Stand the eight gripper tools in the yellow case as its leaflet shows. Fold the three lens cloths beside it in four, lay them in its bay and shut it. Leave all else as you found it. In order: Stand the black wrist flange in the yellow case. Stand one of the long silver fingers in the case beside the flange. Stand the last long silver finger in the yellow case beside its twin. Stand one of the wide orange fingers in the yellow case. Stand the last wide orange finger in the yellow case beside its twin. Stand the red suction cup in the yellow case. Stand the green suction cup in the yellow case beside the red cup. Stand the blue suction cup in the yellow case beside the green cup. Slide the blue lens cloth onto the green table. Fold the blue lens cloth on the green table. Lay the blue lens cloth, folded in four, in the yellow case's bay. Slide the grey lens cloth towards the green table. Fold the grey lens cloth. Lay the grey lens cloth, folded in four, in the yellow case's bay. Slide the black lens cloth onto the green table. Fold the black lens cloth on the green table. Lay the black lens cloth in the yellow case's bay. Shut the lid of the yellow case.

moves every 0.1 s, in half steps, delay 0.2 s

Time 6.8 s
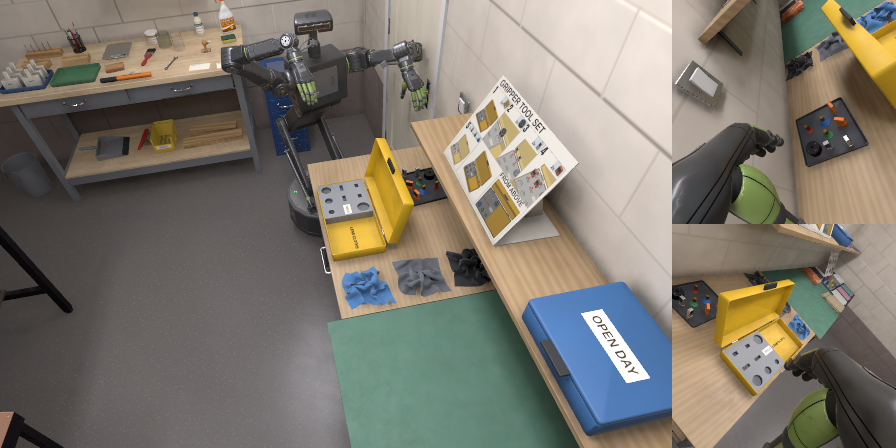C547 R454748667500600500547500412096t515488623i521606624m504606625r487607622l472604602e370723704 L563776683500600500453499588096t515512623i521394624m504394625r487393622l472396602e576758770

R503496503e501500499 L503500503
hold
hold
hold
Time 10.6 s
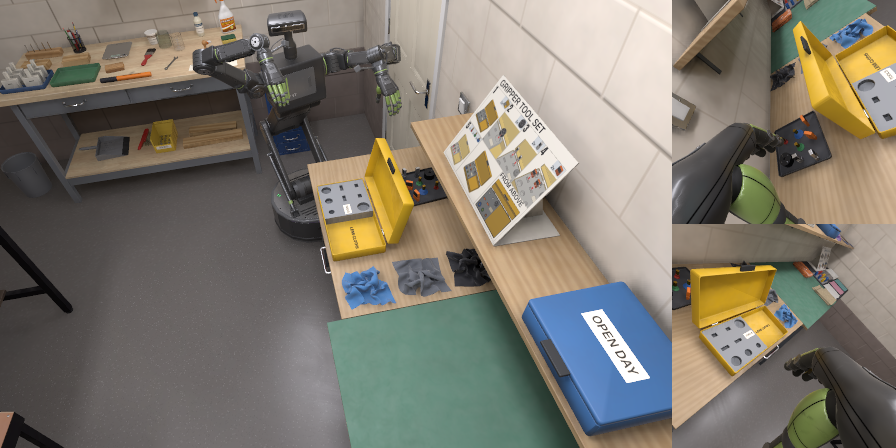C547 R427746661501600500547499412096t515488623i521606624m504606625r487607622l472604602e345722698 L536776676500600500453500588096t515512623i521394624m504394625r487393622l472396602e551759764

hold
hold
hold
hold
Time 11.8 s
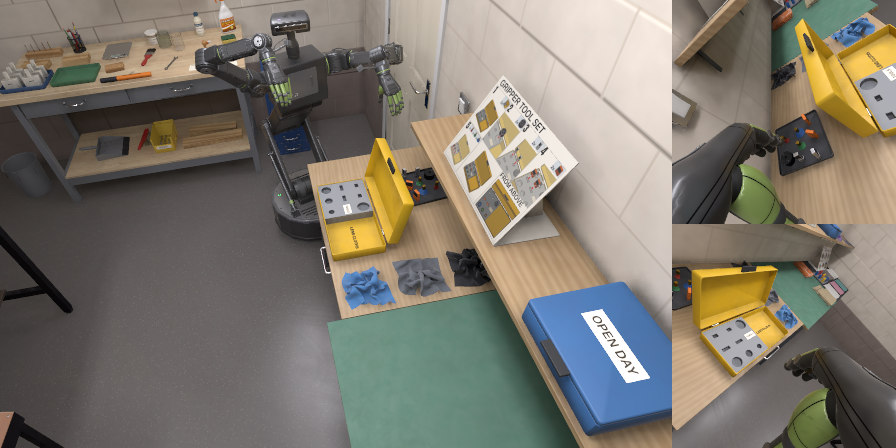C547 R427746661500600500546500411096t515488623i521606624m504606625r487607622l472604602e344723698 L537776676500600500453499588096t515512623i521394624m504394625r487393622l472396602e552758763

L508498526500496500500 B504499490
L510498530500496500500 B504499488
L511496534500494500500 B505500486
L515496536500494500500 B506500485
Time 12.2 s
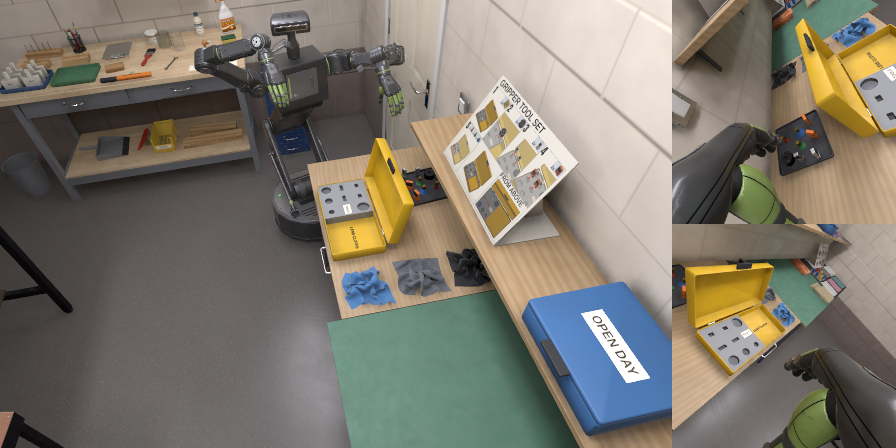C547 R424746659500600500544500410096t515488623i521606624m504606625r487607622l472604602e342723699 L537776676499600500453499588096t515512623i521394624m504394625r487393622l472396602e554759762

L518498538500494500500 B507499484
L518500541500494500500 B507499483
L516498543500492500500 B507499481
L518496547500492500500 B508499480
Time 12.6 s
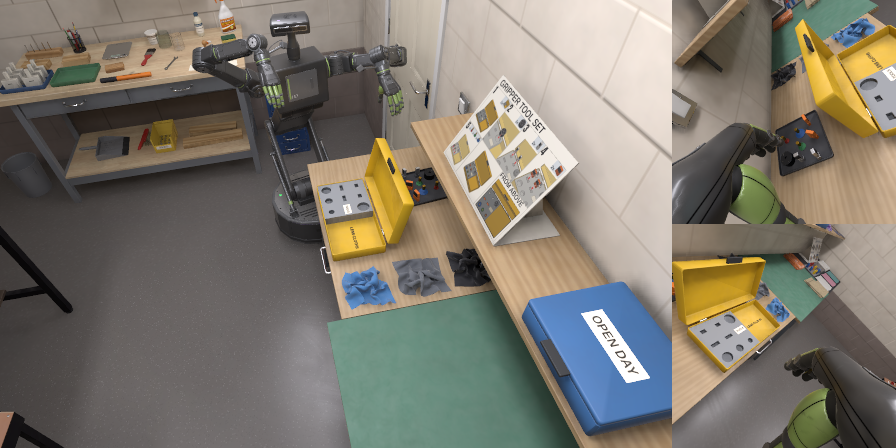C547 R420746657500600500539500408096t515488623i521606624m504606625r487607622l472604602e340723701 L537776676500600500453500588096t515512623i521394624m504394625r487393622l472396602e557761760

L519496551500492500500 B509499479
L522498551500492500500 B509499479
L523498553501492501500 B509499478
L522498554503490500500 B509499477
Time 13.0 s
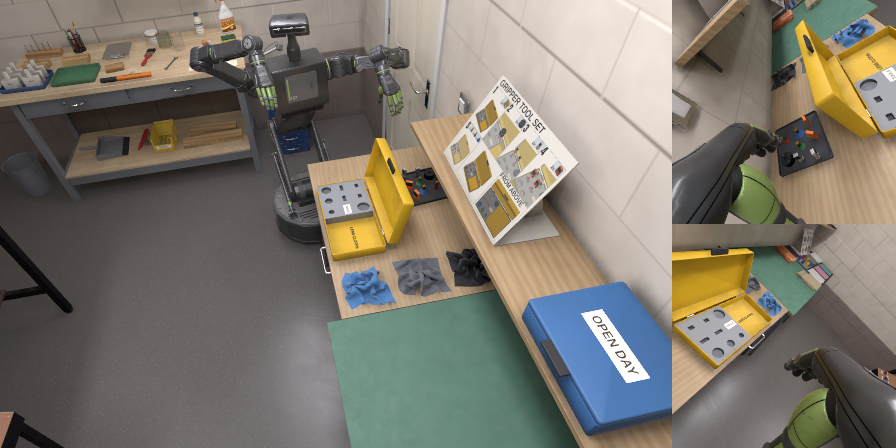C547 R414746654500600500534500406096t515488623i521606624m504606625r487607622l472604602e337723703 L537776676500600500453500588096t515512623i521394624m504394625r487393622l472396602e560762757

L521498555501490499500 B509499476
L522498557500490500500 B509499476
L523498555500490500500 B510499476
L523498555500490500500 B510499476
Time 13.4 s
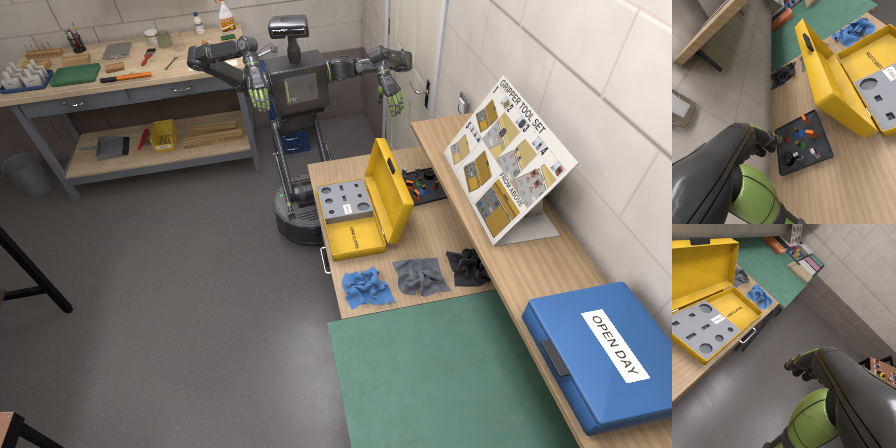C547 R407746651500600500527500404096t515488623i521606624m504606625r487607622l472604602e333723706 L537776676500600500453500588096t515512623i521394624m504394625r487393622l472396602e563764754

L523498555500492500500 B509499476
L523498555503492500500 B509499476
L522498554501492499500 B509499476
L521498553500490500500 B509499477
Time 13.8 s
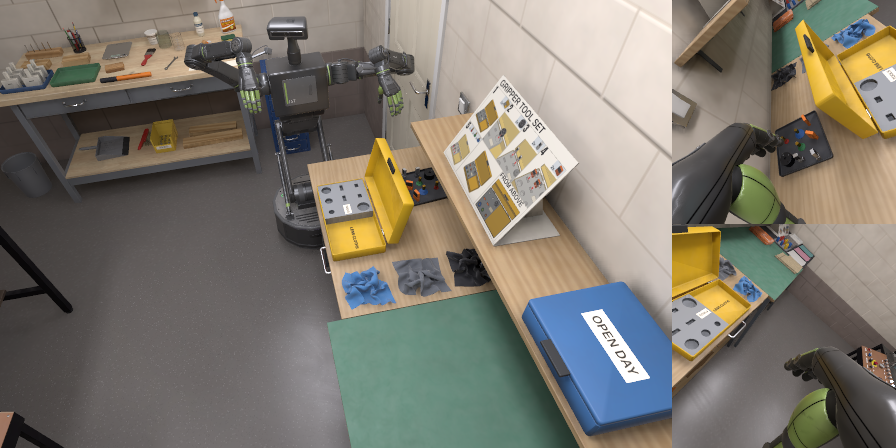C547 R399746649500600500520500402096t515488623i521606624m504606625r487607622l472604602e330723709 L537776676500600500453500588096t515512623i521394624m504394625r487393622l472396602e565767750

L521498553500490500500 B509499478
L521498550500492500500 B509499478
L521498547501492501500 B509499479
L518498544501492501500 B508499480
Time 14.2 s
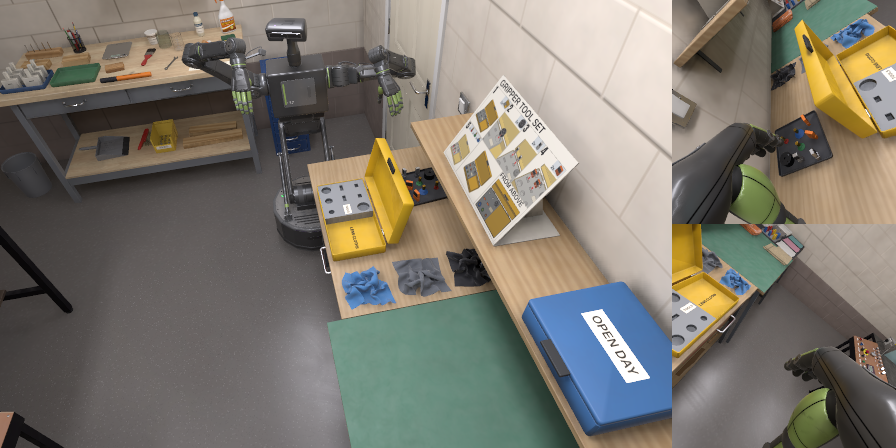C547 R392746648500600500513500401096t515488623i521606624m504606625r487607622l472604602e327723712 L537776676500600500453500588096t515512623i521394624m504394625r487393622l472396602e566770747

L518498541501494499500 B507499482
L516498540501494499500 B507499483
L515498538500494500500 B506499484
L512498533500494500500 B506499485
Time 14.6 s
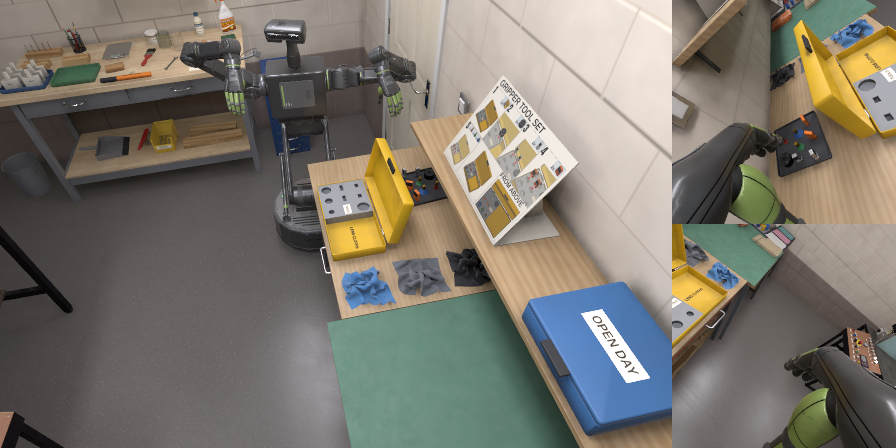C547 R386746647500600500507500400096t515488623i521606624m504606625r487607622l472604602e324723715 L537776675500600500454500589096t515512623i521394624m504394625r487393622l472396602e566772744

L511498528500494500500 B505500487
L511498526 B505500489
L510498524500496500500 B504500490
L507498518 B503499492
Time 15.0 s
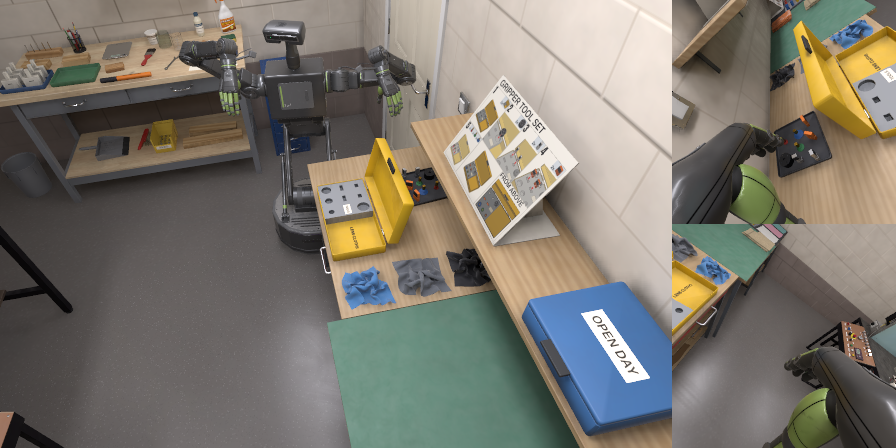C547 R381746647500600500503500400096t515488623i521606624m504606625r487607622l472604602e323723717 L536776675500600500454500589096t515512623i521394624m504394625r487393622l472396602e565775742

L504498513 B502499493
L503498511501498499500 B502500495
hold
hold
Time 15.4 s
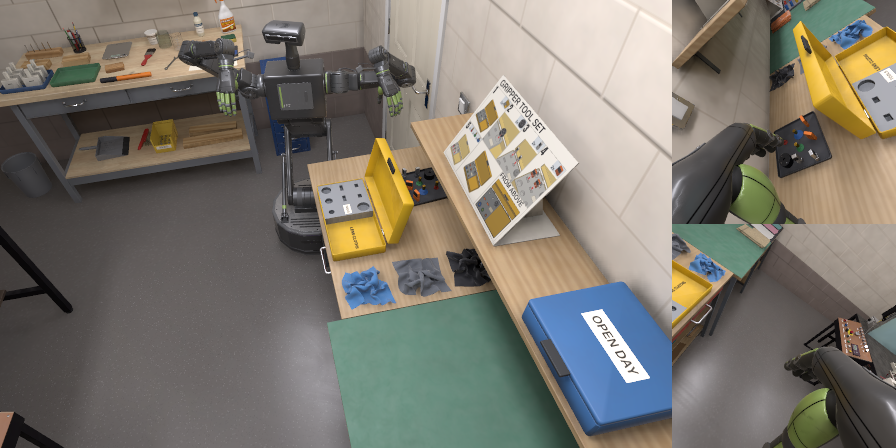C547 R378746647500600500500500400096t515488623i521606624m504606625r487607622l472604602e322723718 L536776675500600500454500589096t515512623i521394624m504394625r487393622l472396602e565776741

hold
L499498501
hold
hold
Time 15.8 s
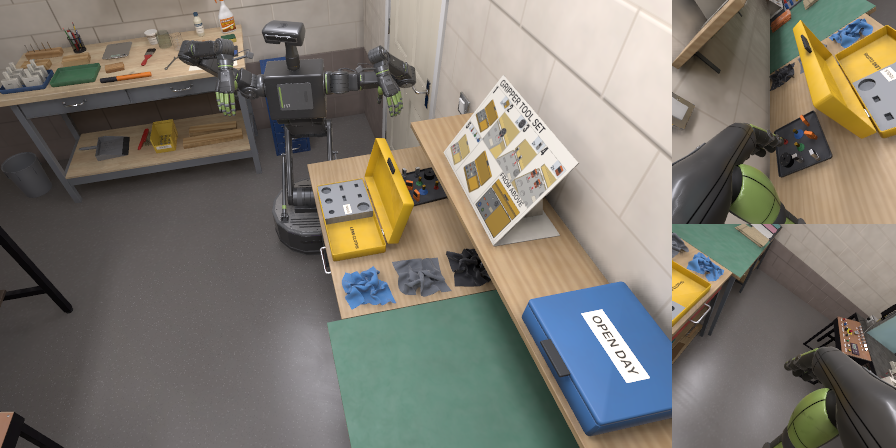C547 R378746647500600500500500400096t515488623i521606624m504606625r487607622l472604602e322723718 L537776675500600500454500589096t515512623i521394624m504394625r487393622l472396602e565776741

hold
R499494499 L499494499
R497482500e500482500 L499480499e500482500
R499466501e500464500 L497464500e500464503
R497452500e500454500 L497452500e500456500
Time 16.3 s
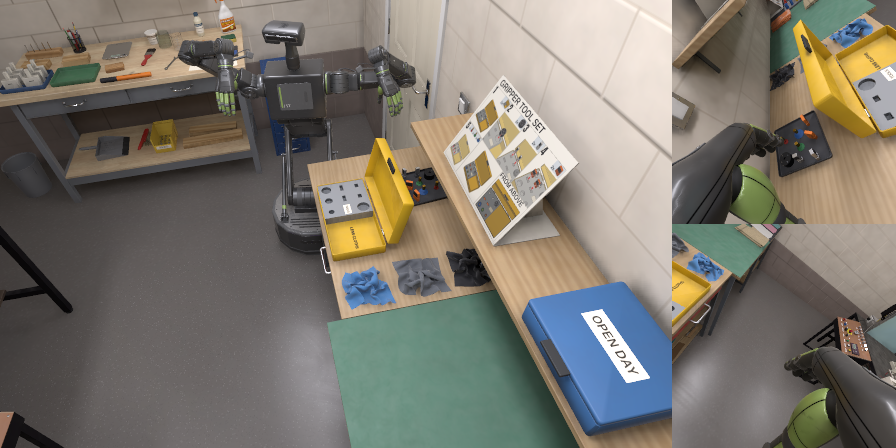C547 R378745647500600500500500400096t515488623i521606624m504606625r487607622l472604602e322721718 L537775675500600501454499589096t515512623i521394624m504394625r487393622l472396602e565774740

R497446500e503452500 L499446501e500454492
R499448499e503454500 L500446500e500454494
R500456500e501458499 L499456499e500456500
R499458501e500460500 L497460500e500458500
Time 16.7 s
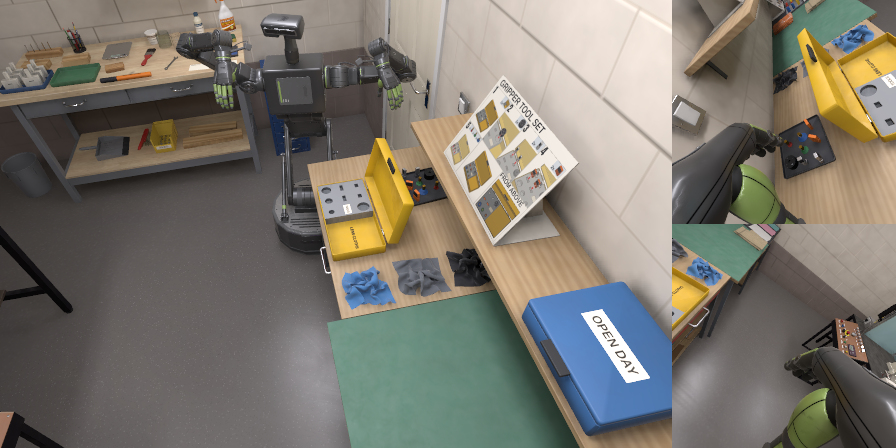C547 R378734647500600500500500400096t515488623i521606624m504606625r487607622l472604602e323711718 L536764675500600500454500589096t515512623i521394624m504394625r487393622l472396602e565764739

R497464500e499462501 L499462501e500462503
R497476500e494468500 L499474501e500468511
hold
hold
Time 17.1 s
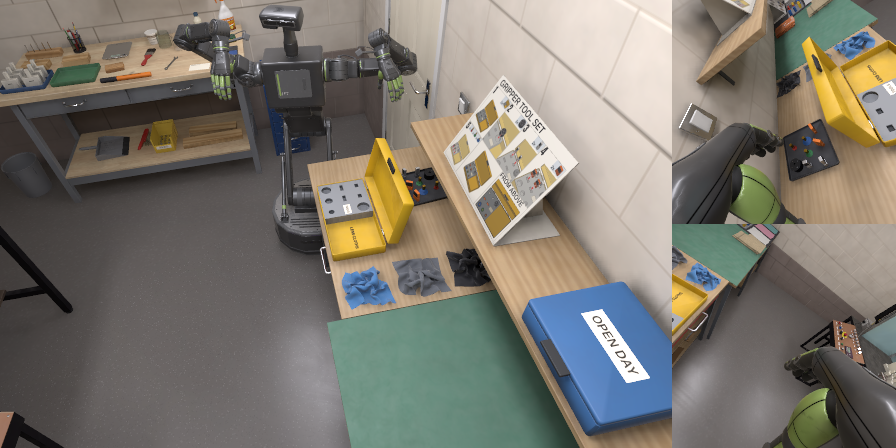C547 R378726646500600500500500400096t515488623i521606624m504606625r487607622l472604602e322703718 L537756675500600501454499589096t515512623i521394624m504394625r487393622l472396602e565756740

hold
hold
R499498501
hold
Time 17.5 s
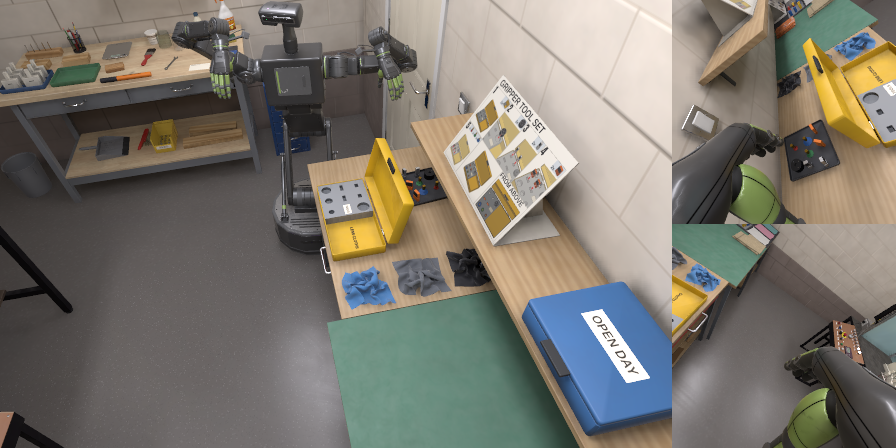C547 R378726646500600500500500400096t515488623i521606624m504606625r487607622l472604602e322703718 L537756675500600501454499589096t515512623i521394624m504394625r487393622l472396602e565755741

Li501500500r500507501l500501500
Li502500500m501500500r500533498l502518507
Lm502500500r501561474l505549500
Li502500500r502553453l507561474
Lr499527452l504541454
Lr501505472
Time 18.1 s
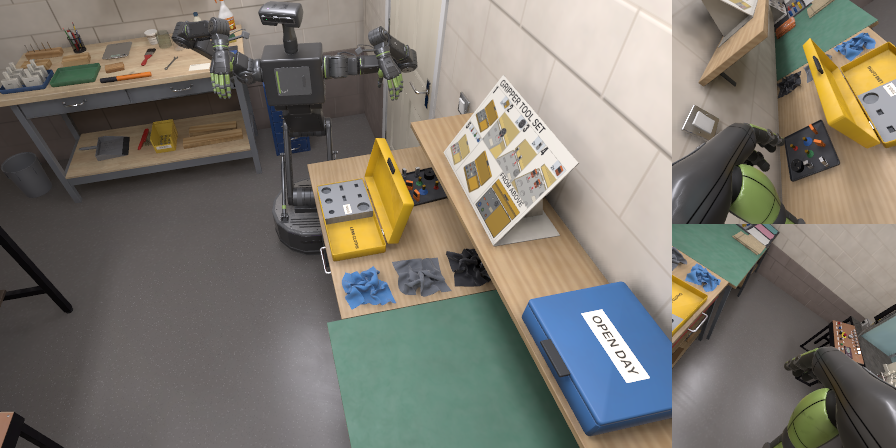C547 R378726646500600500500500400096t515488623i521606624m504606625r487607622l472604602e322703718 L537756675500600501454499589096t515512623i523395624m505394625r490446606l476435607e565755741

Lr501501493l500500481
Lr501500498
L501502499r501500498l501499497
L507512496l501500499
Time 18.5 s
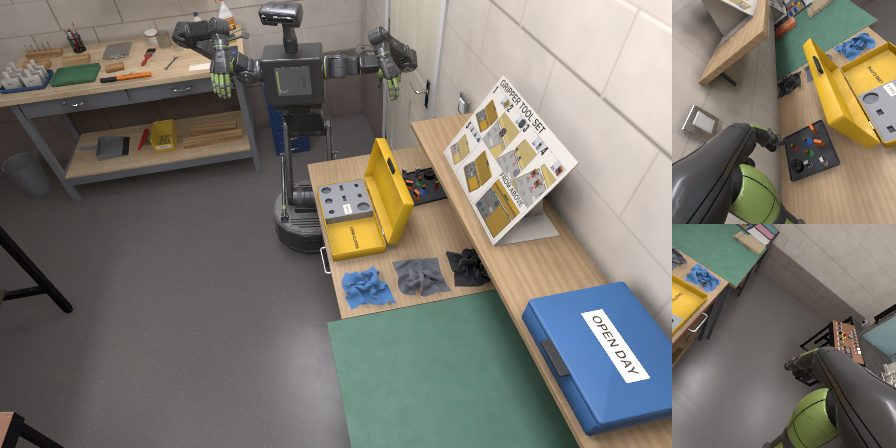C547 R378726646500600500500500400096t515488623i521606624m504606625r487607622l472604602e322703718 L537756675500600501454500589096t515512623i524395624m506394625r490460569l478461562e565755741

L516522493r500500498
L523530489500502500500
L530536485
L537544481499502499500
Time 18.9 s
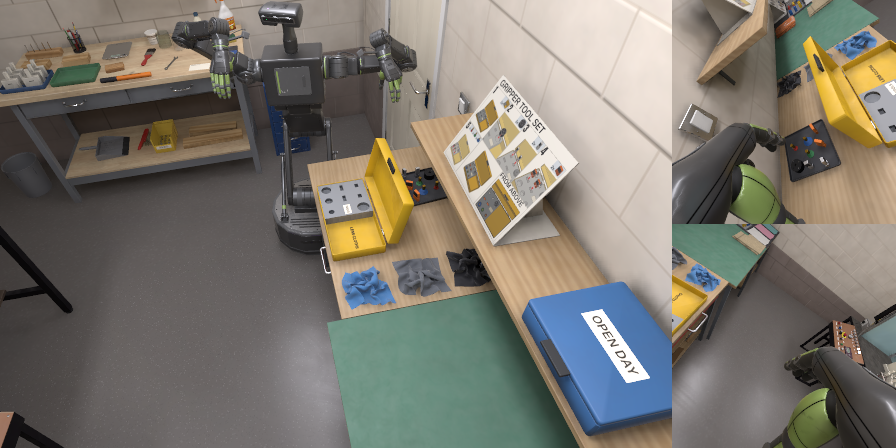C547 R378726646500600500500500400096t515488623i521606624m504606625r487607622l472604602e322703718 L539759674500600501454499589096t515512623i524395624m506394625r490460566l479461560e565757745

L541550479499504499500
L543552478
L543554478500502500500
L546556478500502500500
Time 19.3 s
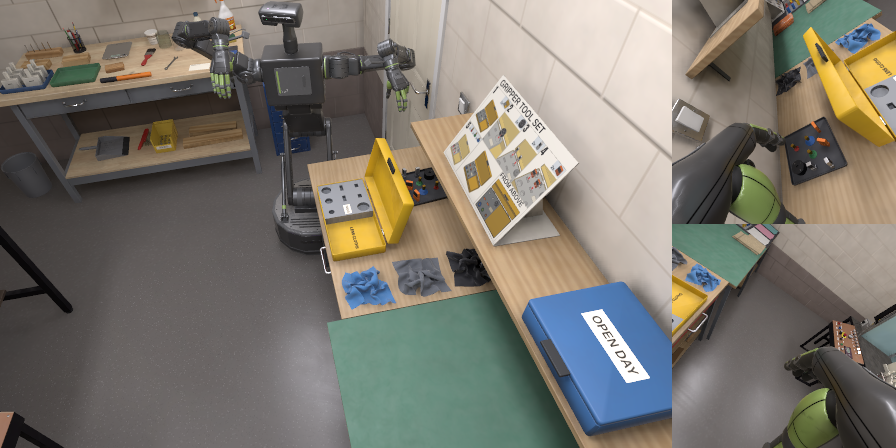C547 R378726647500600500500500400096t515488623i521606624m504606625r487607622l472604602e322703718 L548770670500600501456499590096t515512623i524395624m506394625r490460566l479461560e564759753

L544556476497504500500e494510517
L543554478
L543552478499502499500
L541552479499502499500
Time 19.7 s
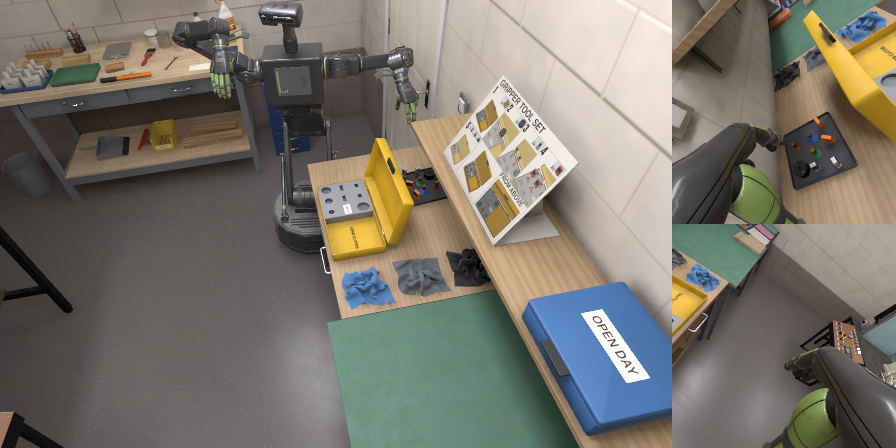C547 R378726646500600500500500400096t515488623i521606624m504606625r487607622l472604602e322703718 L558783664499600501458499591096t515512623i524395624m506394625r490460566l479461560e563761757

L540550478499502499500
L540550478499502499500
L540554478499502499500t500497501i500503501m500501500
L538556476499504499500t500493502i499505502m500504501r500500498l500500499
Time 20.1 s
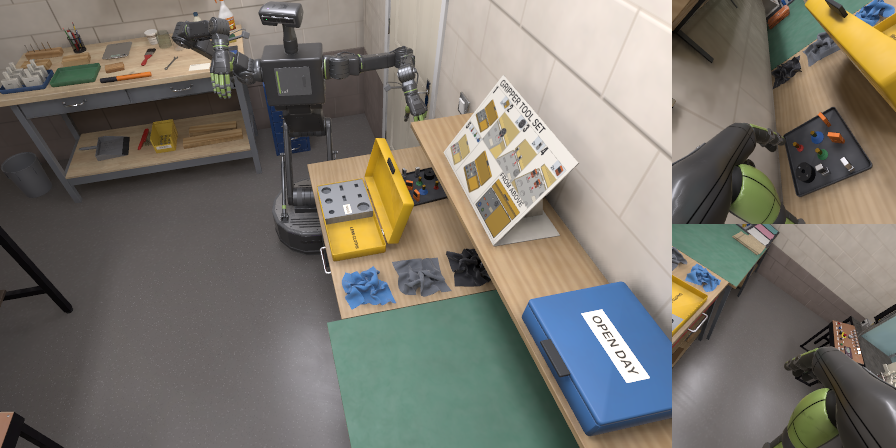C547 R378726647500600500500500400096t515488623i521606624m504606625r487607622l472604602e322703718 L567795659500600500460500592096t515512623i524395624m506394625r490460566l479461560e563760757

L536556474t500495501i500505501m500505500r499500500l500499500
L533556474500502500500i500503500r500500501l500500501
L530556473500502500500t500496500i500501500m500504500r500500501l500500501
L529558475499502499500t500495500i500498499m500505500
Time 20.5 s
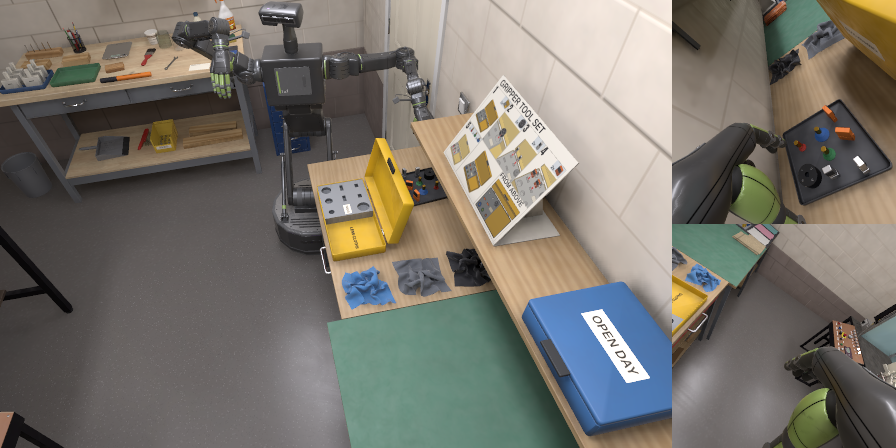C547 R378726647500600500500500400096t515488623i521606624m504606625r487607622l472604602e322703718 L576808654500600500462500592091t515506625i524402627m506398626r490460565l479461559e564759752

L527554476499502499500t500495500i500503498
L524548479t500496500m500504500
L519536482499502499500t500496500i500491498m500505500
L511526489t500496500
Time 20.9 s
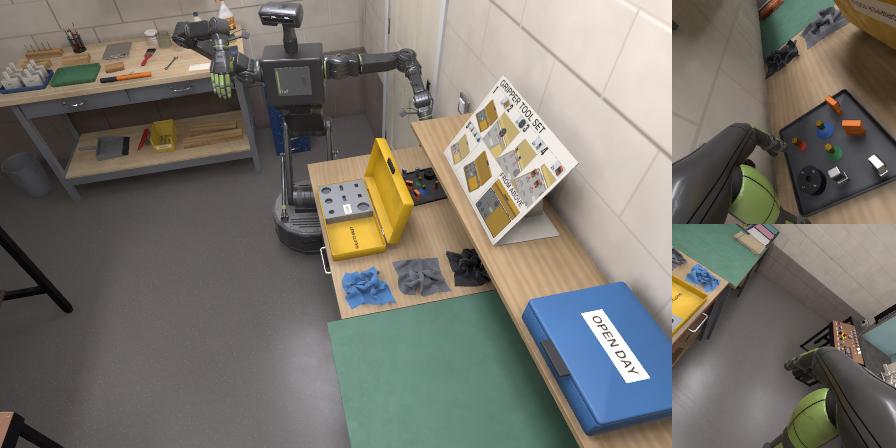C547 R378726646500600500500500400096t515488623i521606624m504606625r487607622l472604602e322703718 L583820648500600501464499593081t515501625i523407627m506403625r490460566l479461560e565758745

L507514493t499500500i500496500m501500500
Lt500493501i500510501m500502500r500500499l500500499
L499498501t500499500i500501500r500500499
Li500508499r500499500
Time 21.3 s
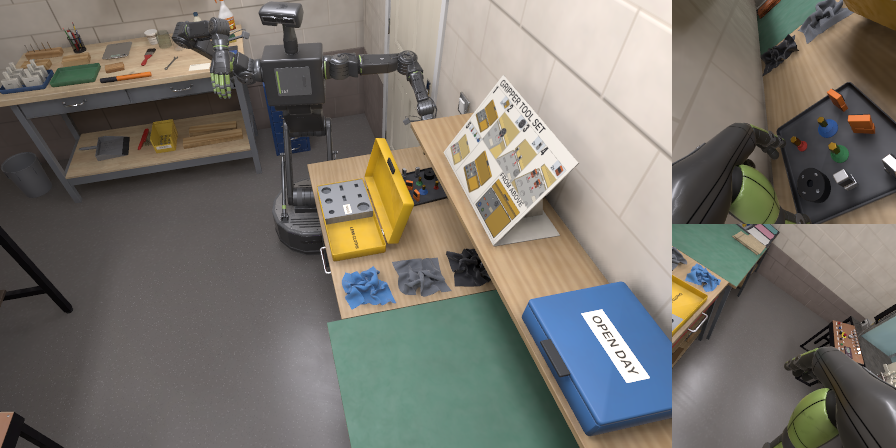C547 R378726646500600500500500400096t515488623i521606624m504606625r487607622l472604602e322703718 L586826646500600500464500593080t515498625i523399626m506407626r490460566l479461560e565758742

Lt500492500i500501501m500505500r500500499
Lt500501500i500499499m500501500r500500501
Li500499499
L496494501t500500499i500499500m500501500
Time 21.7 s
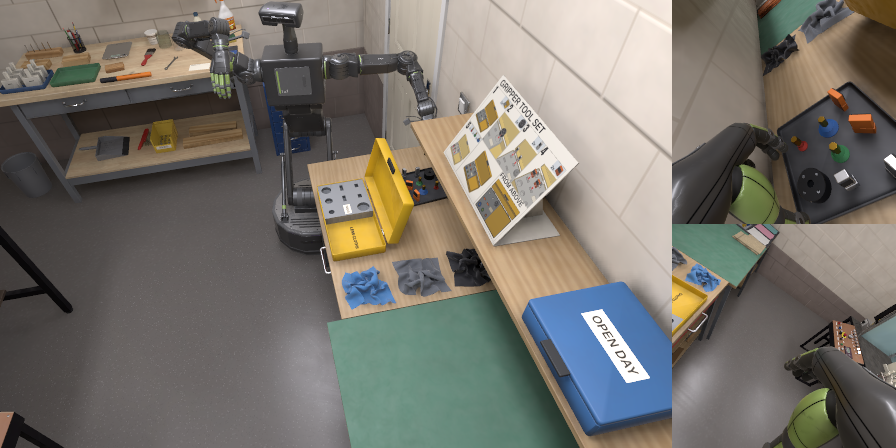C547 R378726646500600500500500400096t515488623i521606624m504606625r487607622l472604602e322703718 L586826646500600500464500593069t515492625i523405627m506411625r490460565l478461559e565758742

Lt501486499i500502501m500507499r500500498l501500498
Lt500502500i500502499m500499500r500500499l501500500
Li501503499r500500501
Li501503499r500500501
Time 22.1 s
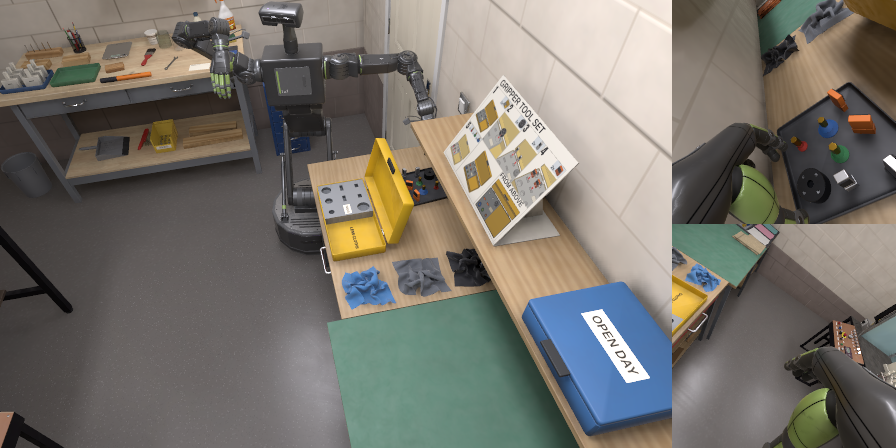C547 R378726646500600500500500400096t515488623i521606624m504606625r487607622l472604602e322703718 L585826646500600500464500593062t516487624i523406627m506415625r490460565l479461558e565758742

L497498500l500500501
L497502500
L499508499
L499516496
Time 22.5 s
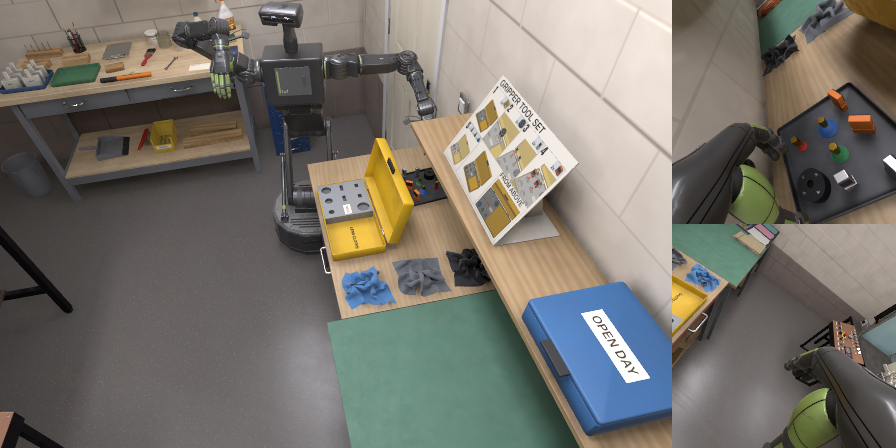C547 R378726646500600500500500400096t515488623i521606624m504606625r487607622l472604602e322703718 L585826646500600500464500593072t515496625i524409626m506410625r490460566l479461559e565758742

L500524494
L500532494
L500536494
L499538496
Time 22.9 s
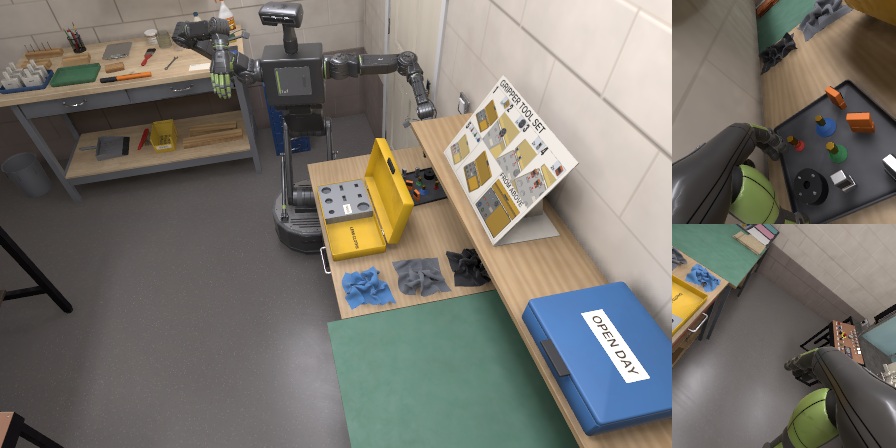C547 R378726646500600500500500400096t515488623i521606624m504606625r487607622l472604602e322703718 L586831645500600500464500593072t515496625i524409626m506410625r490460566l479461560e565759739

L499538499
L500534500
L499528501
L499520501
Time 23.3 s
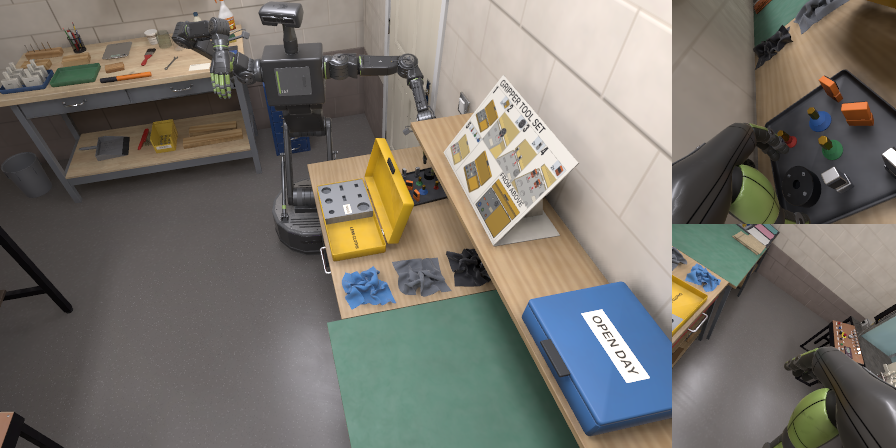C547 R378726646500600500500500400096t515488623i521606624m504606625r487607622l472604602e322703718 L586840644500600500464500593072t515496625i524409626m506410625r490460566l479461560e565760735

L499514501
hold
hold
hold
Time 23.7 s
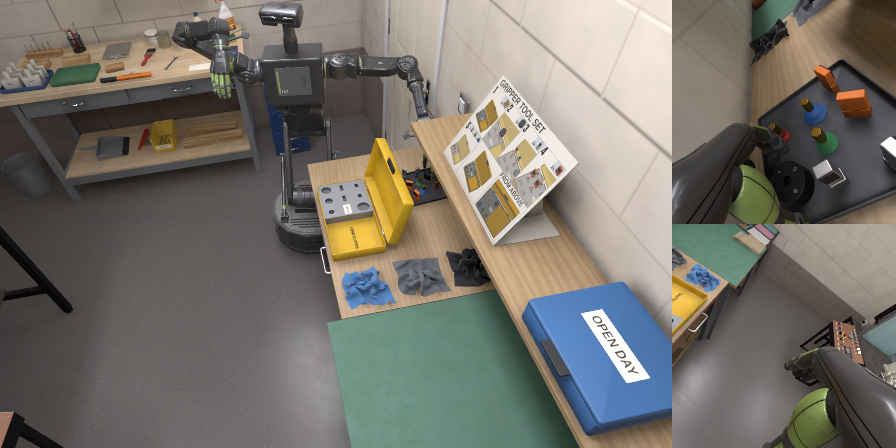C547 R378726646500600500500500400096t515488623i521606624m504606625r487607622l472604602e322703718 L586844644500600500464500593072t515496625i524409626m506410625r490460566l479461560e565760733

Lt500497500i500504500m500505500
hold
L499498501t500497500i500504500m500505500
Lt500497500i500504500m500505500
Lt500497500i500504500m500505500
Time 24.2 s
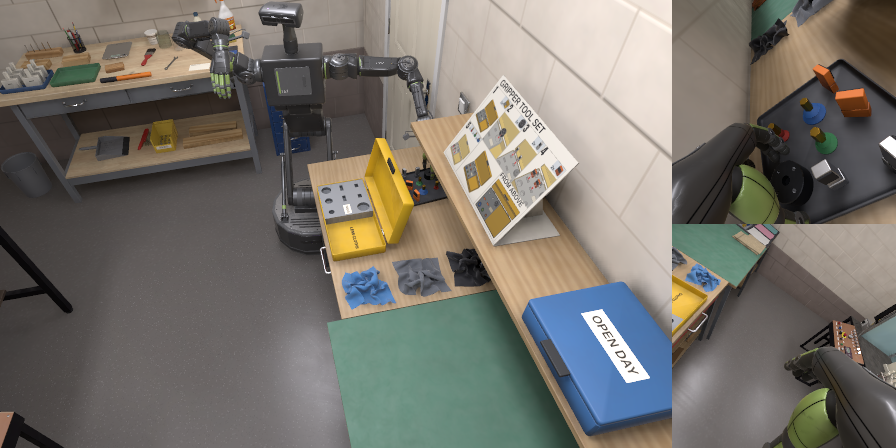C547 R378726646500600500500500400096t515488623i521606624m504606625r487607622l472604602e322703718 L586844644500600500464500593065t515494625i524413626m506414626r490460566l479461560e565760733

Lt500497500i500504500m500505500
Lt500497500i500504500m500505500
Lt500497500i500505500m500505500
Lt500496500i500505500m500505500
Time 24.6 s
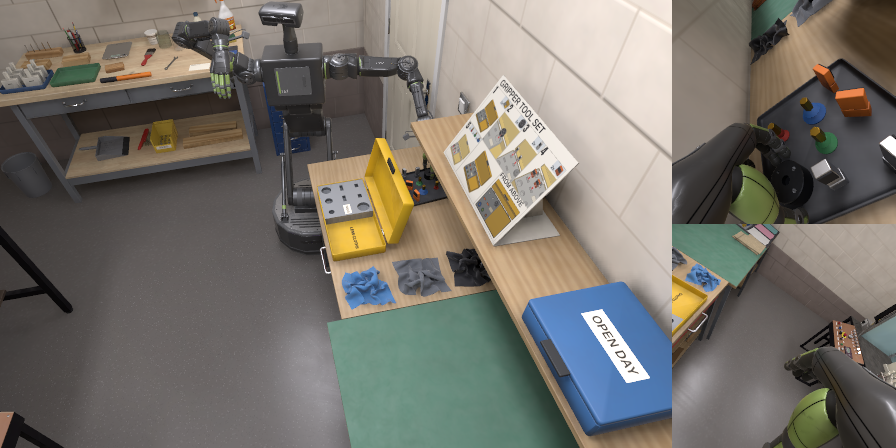C547 R378726646500600500500500400096t515488623i521606624m504606625r487607622l472604602e322703718 L586844644500600500464500593057t515491625i524418626m506420626r490460566l479461560e565760733

Lt500496500i500505500m501500500
Lt500496500i500506500
Lt500496500i500506500
Lt500500499i500501500m500501500
